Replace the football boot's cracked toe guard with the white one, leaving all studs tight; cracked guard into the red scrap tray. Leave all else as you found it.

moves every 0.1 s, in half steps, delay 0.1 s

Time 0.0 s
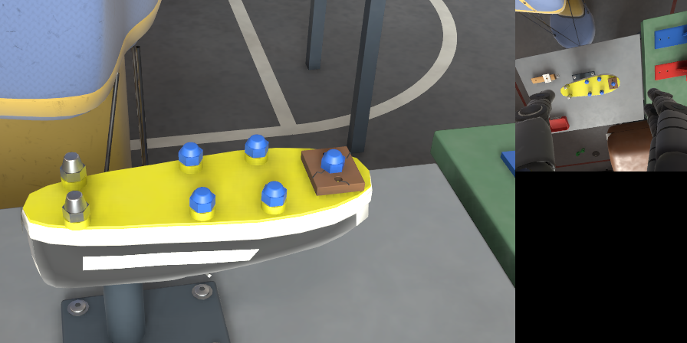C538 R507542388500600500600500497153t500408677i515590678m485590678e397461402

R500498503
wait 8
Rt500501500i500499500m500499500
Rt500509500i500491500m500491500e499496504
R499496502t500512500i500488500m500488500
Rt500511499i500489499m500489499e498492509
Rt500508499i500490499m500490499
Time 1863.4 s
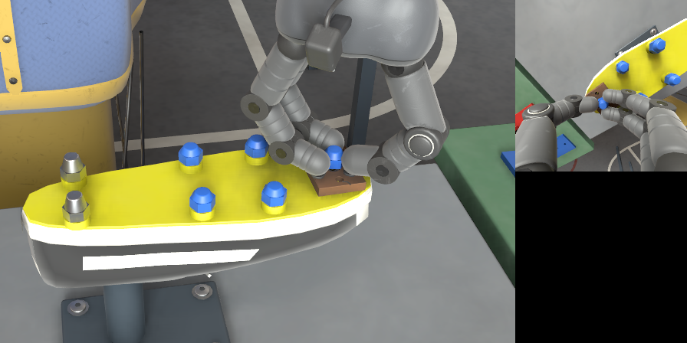C538 R521597381500600500410500543005t500484658i515511660m485511660e417464396

Rt500496500i500504500m500504500
Rt500495500i500505500m500505500
Ri500507500m500509500
Rm500507500
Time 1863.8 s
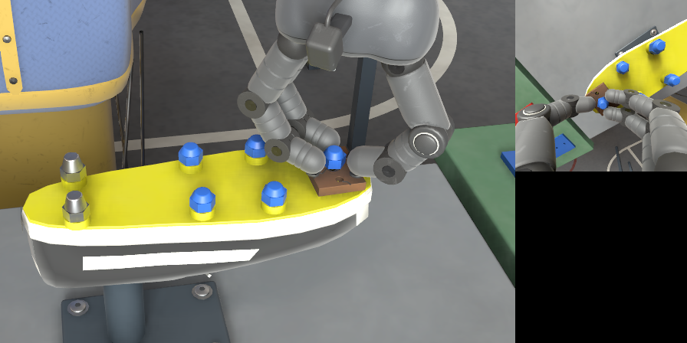C538 R521597381500600500410500543016t500479658i515517660m485517660e417464396

Rm500504500
hold
hold
R500498503500504500500
R500498503500506500500t500505501i500496500m500495500
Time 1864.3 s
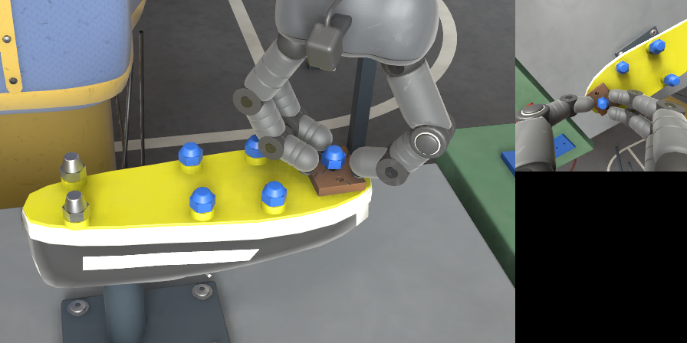C538 R521597381500600500410500543021t500478658i515521660m485521660e417464396

Rt500506501i500495500
R499498502498502499500i500495500m500495500
Rt500504500i500495500m500495500
R500498503t500503500i500495500m500495500
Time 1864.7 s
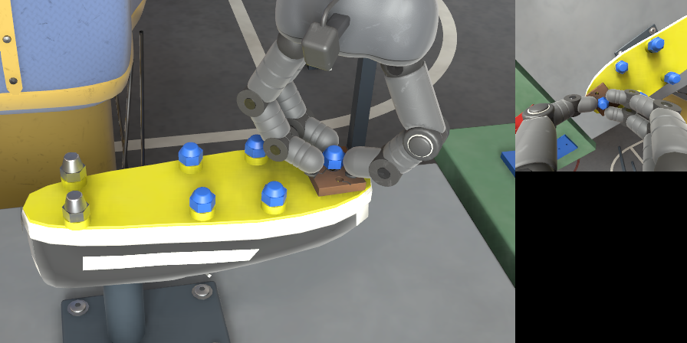C538 R521597381500600499411500545009t500484659i515515660m485515660e416464396

Rt500499499i500495500m500495499
Rt500498499i500495500m500494499
Ri500501500m500494500
R499498502500498500500t500501500i500499500m500498500
R502498501500496500500t500503499i500498499m500499499
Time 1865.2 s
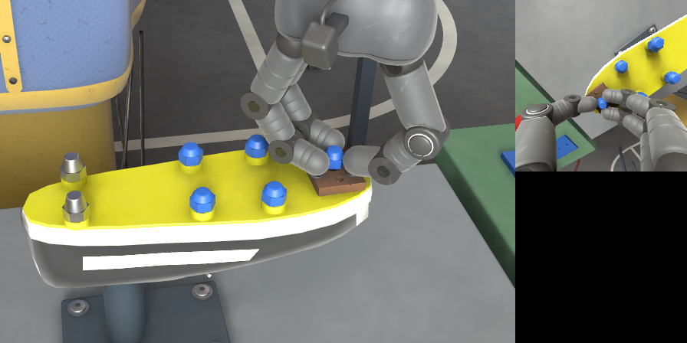C538 R521597381500600499411500545006t500483658i515511661m485511661e416464396

R502498501500496500500t500504498i500496498m500498497
R502498501500496500500i500497498m500498498
Rt500500499i500499500m500499500
Rt500498501i500501501m500500501
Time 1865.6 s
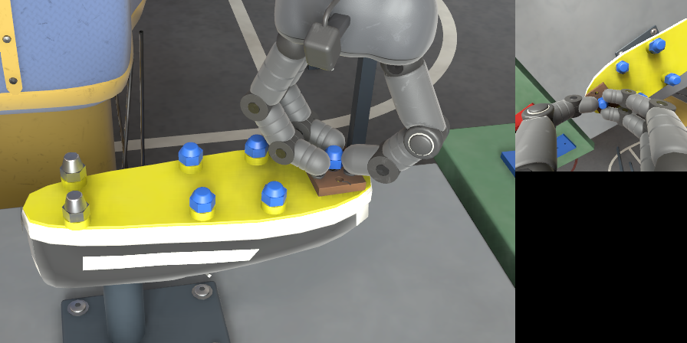C538 R521597381500600499410500543004t500484658i515511660m485511660e417464396

Rt500496501i500503501m500502501
Rt500495501i500504500m500503500
Rt500495500i500505500m500505500
Rt500496500i500509499m500510499
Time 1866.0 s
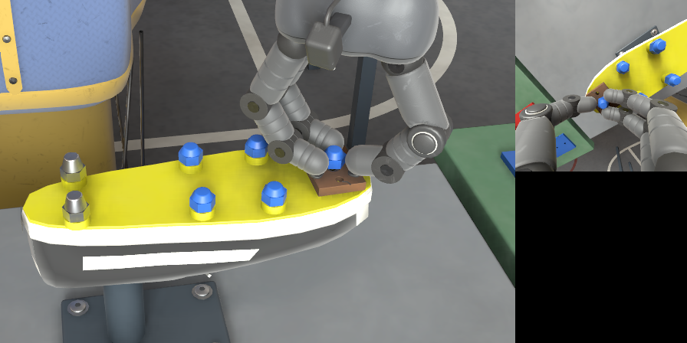C538 R521597381500600499410500543011t500480659i515514661m485513661e417464396

Rt500498500i500506499m500510499
Rm500506499
Rm500501500
Rt500501500
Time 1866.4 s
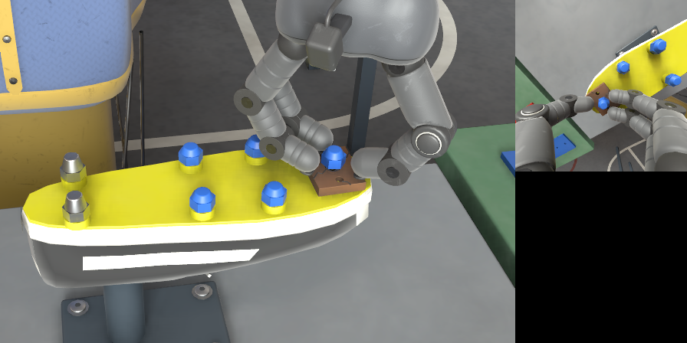C538 R521597381500600500410500543022t500477659i515521660m485522660e417464396

hold
R498498503500504500500m500499500
R496498502500506500500t500504500i500496500m500496500
Rt500505500i500495500m500495500
R499498502500502500500m500495500
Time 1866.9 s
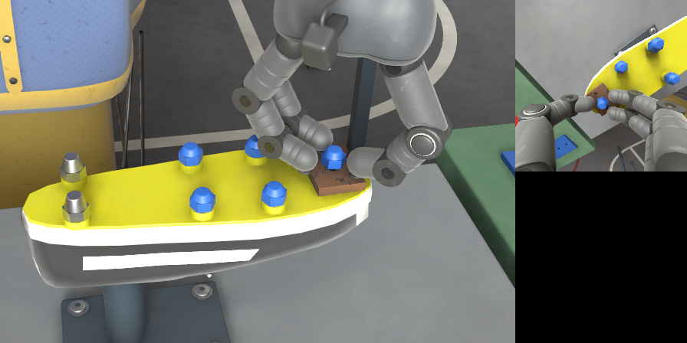C538 R520597381500600500411500545015t500481659i515518660m485518660e416464396

R500498503t500503500i500495500m500495500
Rt500499500i500495500m500495500
Rt500498500i500495500m500495500
Ri500495500m500495500
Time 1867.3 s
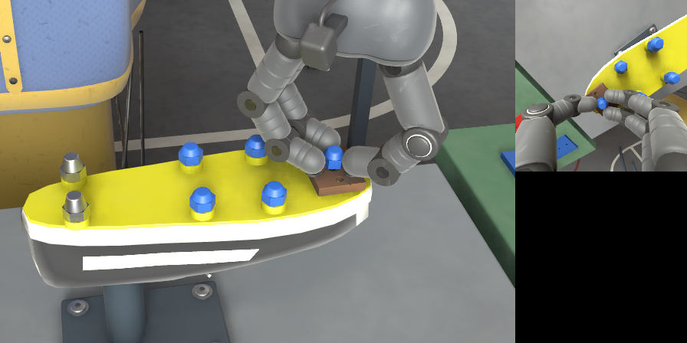C538 R520597381500600500411500546009t500482659i515513660m485513660e416464396

Ri500495500m500495500
Ri500495500m500495500
R502498501500496500500t500503499i500500499m500499499
Rt500504498i500499498m500498498
R502498501500496500500t500505498
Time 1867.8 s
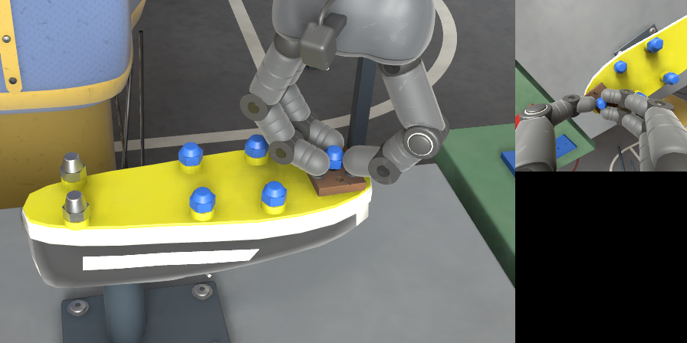C538 R520597381500600500410500544005t500483658i515510660m485510660e416464396

Rt500502499i500501499m500500498
R500498503500498500500t500497500i500506500m500506499
Rt500495501i500510501m500509500
R499498502t500495501i500509501m500509501
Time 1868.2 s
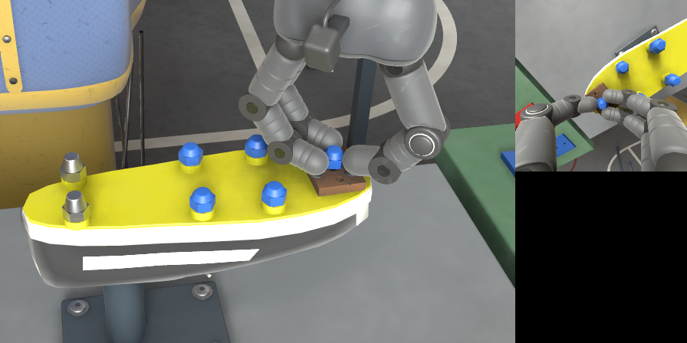C538 R520597381500600500410500543012t500481658i515515660m485515659e416464396

hold
hold
Rm500501500
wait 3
R500498503500504500500
